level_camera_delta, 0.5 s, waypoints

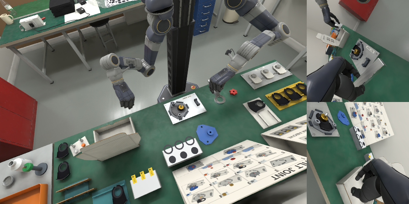R -210 638 372, -24 94 -24, 71 0 -71, 10, tips 15 29 125, 15 64 125, 6 44 75, -10 40 66, -21 39 59. L 273 674 454, 6 95 -31, 98 0 17, 10, tips 15 -29 124, 15 -62 125, 6 -45 63, -10 -43 56, -22 -42 51. Base. Camera 778, -10 85 51, 99 11 0

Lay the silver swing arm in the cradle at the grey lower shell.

R500500500500500500501t500500500i500500500m500500500r500500501l500500500 L463499491501542501490t501483495i503517494m500500500r500499500l501501501
